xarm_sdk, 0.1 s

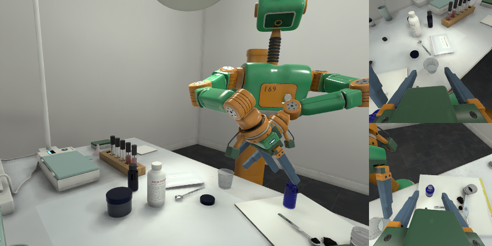R 405 -85 105, -16 62 -77, 96 26 0, 60. L 280 -162 91, 13 -69 -71, -98 -18 -1, 74. Camera 899 -351 320, -98 1 -19, 0 100 4
right.set_servo_cartesian([404.6, -85.5, 105.0, 179.7, -39.5, 105.5])
right.set_gripper_position(639)
left.set_servo_cartesian([279.7, -162.0, 90.9, -179.0, -44.9, -80.3])
left.set_gripper_position(784)

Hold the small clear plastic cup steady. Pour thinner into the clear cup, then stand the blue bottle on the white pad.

right.set_servo_cartesian([406.3, -93.1, 129.7, 179.9, -39.7, 105.5])
left.set_servo_cartesian([278.8, -159.4, 95.7, -179.2, -44.9, -80.3])
